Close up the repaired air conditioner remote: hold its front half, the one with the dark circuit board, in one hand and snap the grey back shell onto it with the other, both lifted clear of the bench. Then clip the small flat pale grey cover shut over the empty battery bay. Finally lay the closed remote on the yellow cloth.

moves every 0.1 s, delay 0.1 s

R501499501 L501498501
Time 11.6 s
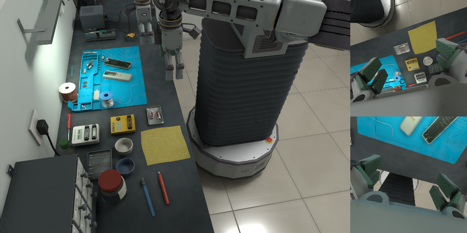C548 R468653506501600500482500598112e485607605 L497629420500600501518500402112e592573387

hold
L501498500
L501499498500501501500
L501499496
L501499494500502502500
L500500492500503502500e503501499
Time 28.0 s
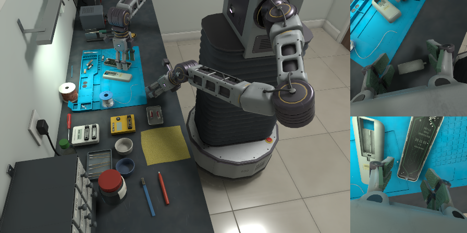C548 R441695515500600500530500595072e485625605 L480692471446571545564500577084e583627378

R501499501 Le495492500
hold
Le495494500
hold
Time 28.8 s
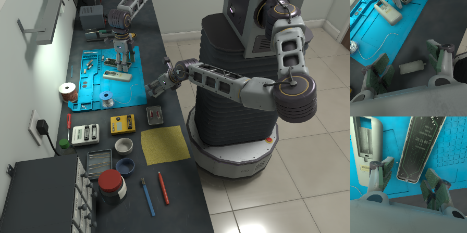C548 R441696515500600500530500595072e485625605 L480691471446571545564501577084e581621378

hold
Le493492501
hold
Re500501498 Le493491501
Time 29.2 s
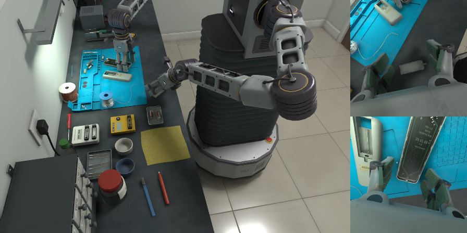C548 R441696515500600500530500595072e485625605 L480691471446571545564501577084e580618378

hold
Re500501499 Le493490501
hold
Le493490502
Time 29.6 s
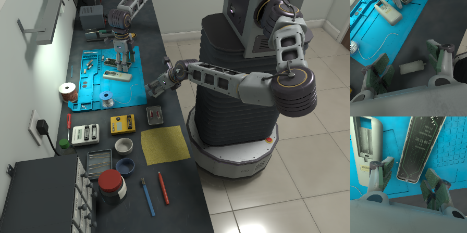C548 R441696515500600500530500595072e485625605 L480691471446571545564501576084e579615378

L501499502e490489503
Le491487502
Le492488502
L501498501
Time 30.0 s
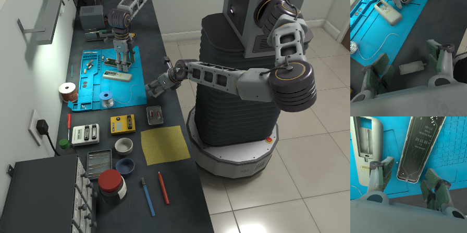C548 R441696515500600500530500595072e485625605 L480691471446571545564501576084e577610378

Le492489503
R501498501500501500460 L501497501e492487503
R501498501500501500460 L499490498500500500500e495482503
R501498501500500500460 L498482495e501481502
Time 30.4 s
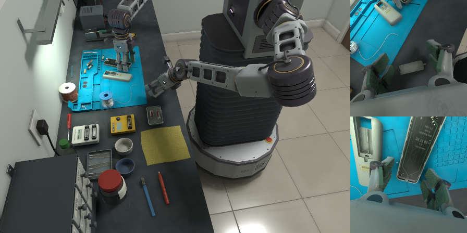C548 R441696515500600500531500595069e485625605 L480691471446571545564501577084e575606379

R501499501500500500460 L497476492
R501499501500500500490 L496472488
R501499501500500500490 L494469485
R501499501500500500490 L495471486
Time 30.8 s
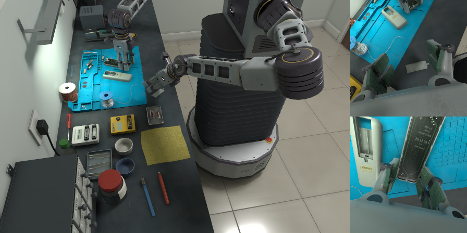C548 R441696515500600500531500595049e485625605 L479682467446571545564501577084e579600379

L496477490
L498487495500499500500
hold
hold
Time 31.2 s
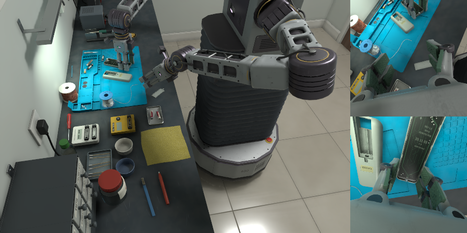C548 R441696515500600500531500595049e485625605 L477673462446571544564501577084e585600378

hold
hold
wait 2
L493494503501501505490
L484489505502502509500
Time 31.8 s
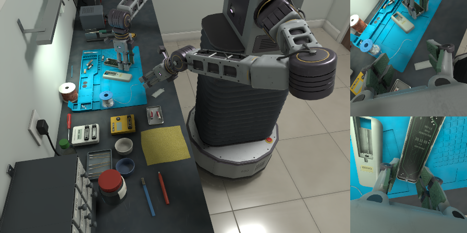C548 R441696515500600500531500595049e485625605 L477673462445571544564501577084e585600378

L477484507504504513500e486491504
R501497501 L473481509505505516500e485491503
R504487502 L473479510505505518500e484498503
R508475502499500500500 L476478511506505518500
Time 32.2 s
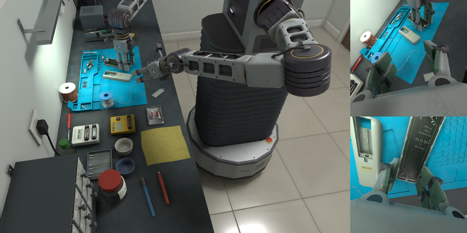C548 R441696515500600500531500595049e485625605 L467668465437558551567508574074e580598379

R512468499497500500500 L481479510506504516500
R514469497496500499500 L486482508505504513500
R514470496495501498500 L489484507504504512500
R517471493492502497500 L490483507504504513500
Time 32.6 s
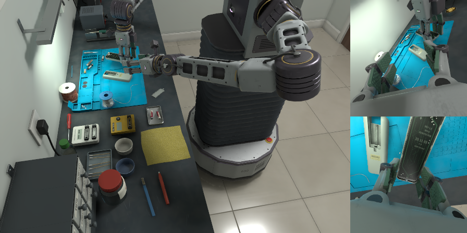C548 R445685515500600496531503595049e485621609 L459660469430539559569517570074e577603379

R519473489489502496500 L492484507505504513500
R522475485487502495500 L493483506505505514500e496520499
R524476482484502495500 L494481507505506516500e494519500
R526478480482503495500e503506509 L497481507506507516500e494519501
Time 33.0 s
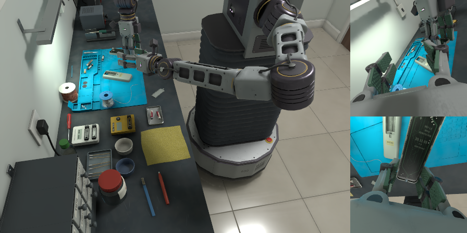C548 R453674510505598482534515593049e486620614 L455654472428522566569526567074e576611379

R526480480482503494500 L500481506506508517500e495519502
R526479479481503494500 L503483504506509517500e495518502
R526480479481503494500 L506486502506509517500e495518502
R525479479482503494500 L509487500506509516500e497518502
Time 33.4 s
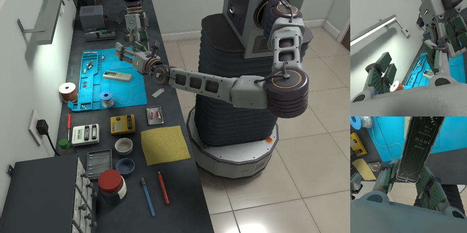C548 R463665501511590458540535585049e489624620 L454647474434499575569537562074e575618379

R525480480482503494500 L514492498505509516500
R525480479481503495500 L518496496504509516500
R526480480481503495500 L521499493503510517500
R526480480482503494500 L524505490503511516500
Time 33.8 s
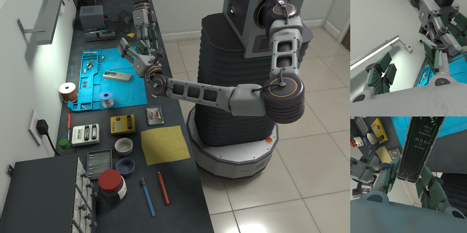C548 R473657492515575435547552571049e491629625 L459643473447479582567548556074e575624379

R525480480482502494500 L529511486502512515500e503514501
R524480480482502495500 L533516484501512514500e508519501
R523481482483503495500 L535522481499511512500e510518501
R522481483484503495500 L535523481499511510500e509515501
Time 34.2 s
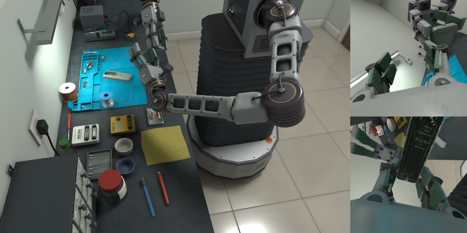C548 R483649483518555418555564554049e494636627 L471648467467467588564561547074e577629379

R520484486486502496500 L531522483498509507500e508512501
R516487488488502497500 L524517487498507505500e507510501
R510491494493501498500 L514509493499504503500
hold
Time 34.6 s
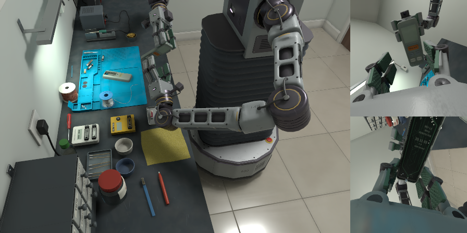C548 R491643476517536408560570539049e495642626 L483657459482466592562569538074e582633379

hold
hold
hold
hold
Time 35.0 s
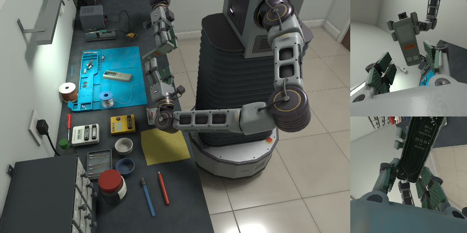C548 R492642476517534408561570537049e495643626 L484658458483466592562570537074e582634379

L500496510
R501498501 L499493519
L498491525
L497491525
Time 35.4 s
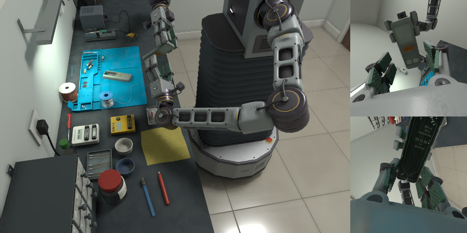C548 R492642476517534408561570537049e495643626 L484656463483466592562570537074e581634380

L497492522
L498493518
L500495510
L501497504
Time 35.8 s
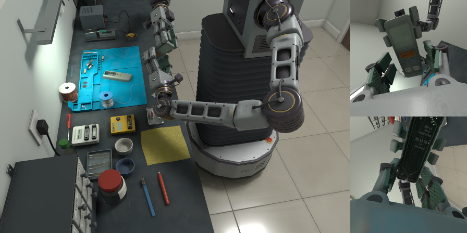C548 R492642476517534408561570537049e495643626 L482654471483466592562570537074e579636380

hold
L501499501500501500460
L501499501500501500460
L501499501500500501460
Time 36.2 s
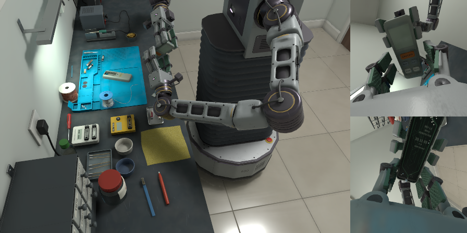C548 R492642475517534408561570537049e495643626 L483654471484465592562569537069e579636380

L501498501499500501460
L501498502499500500490
L501498502500500500490
L501499502500500500490
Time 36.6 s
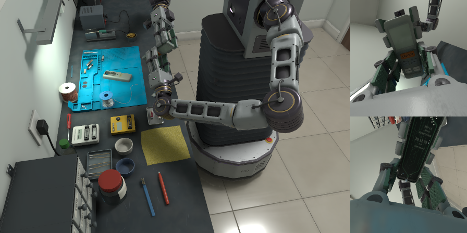C548 R492642476517534408561570537049e495643626 L482654471484466593562570537049e579636380

hold
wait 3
R501498500499500500523
hold
hold
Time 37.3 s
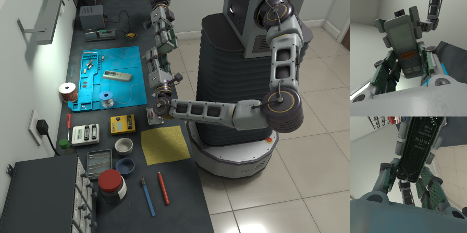C548 R492642476517534408561570537049e495643626 L482654471484466593562570537049e579636381

R501499501
hold
hold
R497499507
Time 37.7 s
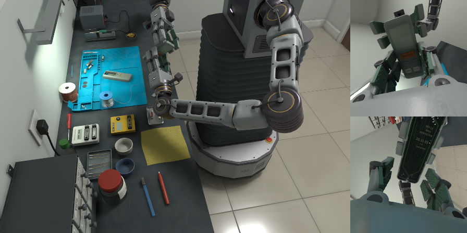C548 R492642475517534407561570537072e495643626 L482654472484466593562570537049e579636381

R491499517
R486499525
R485499528
R489498522
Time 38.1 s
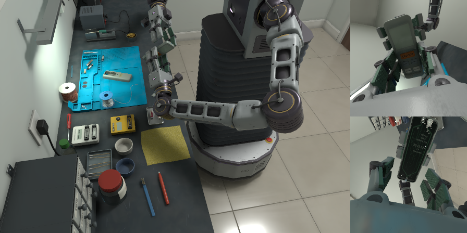C548 R489642480517534407561570537072e498644631 L482654471484466593562570537049e579636381

R495499511
hold
hold
hold
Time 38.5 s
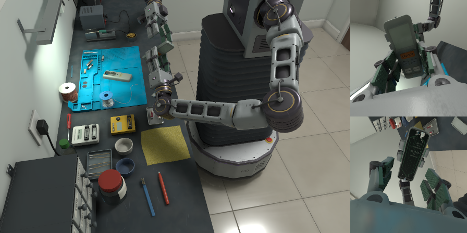C548 R485642487517533407561570537072e501644635 L482654472484466593561570537049e579636381

R494504502505499502500 L501498501
R487509504510498504500
R480514505514497506500
R477517505517496506500
